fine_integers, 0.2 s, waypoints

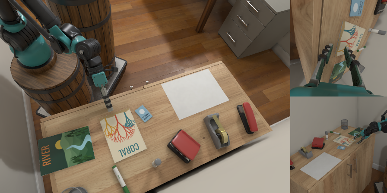R 346 491 42, 45 49 -75, 51 55 67, 40. Camera 604 706 782, -44 -10 -89, -37 92 9
34647,49087,4226,9928,25274,9635,3990

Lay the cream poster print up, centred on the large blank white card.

36056,50780,5950,9925,25261,9656,3992
